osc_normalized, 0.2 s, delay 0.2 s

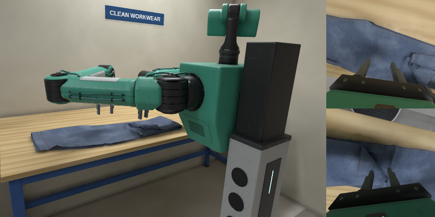R 496 110 892, 3 5 -100, -36 93 4, 40. L 592 285 913, -9 6 -99, 0 -100 -6, 61. Base. Camera -524 703 1248, 79 -56 -25, -57 -82 5

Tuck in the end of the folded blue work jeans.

[0.071, -0.106, -0.041, 0.006, 0.015, 0.140, 0.27, 0.000, 0.000, 0.000, 0.000, 0.000, 0.000, -0.11, 0.000, 0.000, 0.000]
